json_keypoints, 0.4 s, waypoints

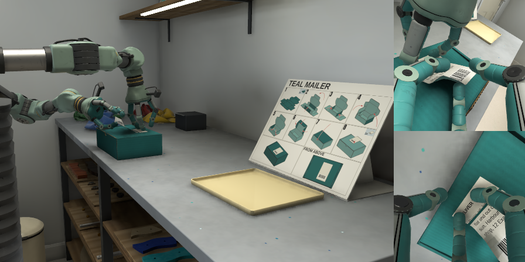R 645 7 92, 18 1 -98, -98 -9 -18, 35, tips 0 -26 147, 22 12 146, -22 12 146. L 550 18 131, 59 -79 -19, -41 -49 76, 32, tips 0 23 147, 19 -11 147, -23 -14 146. Base. Camera 235 -1400 330, 40 90 -18, 91 -40 0
{"right": {"points": [624.3, 5.7, 210.4, 672.4, 9.7, 97.1, 618.6, 5.0, 87.4], "thumb": [0.0, -26.3, 146.6], "index": [21.8, 12.2, 146.3], "middle": [-21.6, 12.5, 146.4]}, "left": {"points": [479.3, 111.9, 153.1, 539.4, 4.9, 150.4, 560.9, 30.6, 110.7], "thumb": [0.0, 22.9, 146.8], "index": [19.3, -11.2, 146.6], "middle": [-22.8, -13.7, 146.2]}, "base": [0.0, 0.0, 0.000]}

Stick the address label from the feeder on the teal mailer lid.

{"right": {"points": [624.0, 5.5, 203.9, 675.3, 9.7, 91.2, 614.6, 4.3, 80.3], "thumb": [0.0, -26.5, 146.4], "index": [24.3, 16.7, 148.3], "middle": [-25.6, 16.5, 148.4]}, "left": {"points": [472.2, 122.3, 155.4, 532.4, 15.4, 152.3, 553.5, 40.8, 113.0], "thumb": [0.0, 22.9, 146.5], "index": [19.6, -11.2, 146.6], "middle": [-22.3, -10.5, 146.9]}, "base": [-0.1, -0.1, 0.000]}
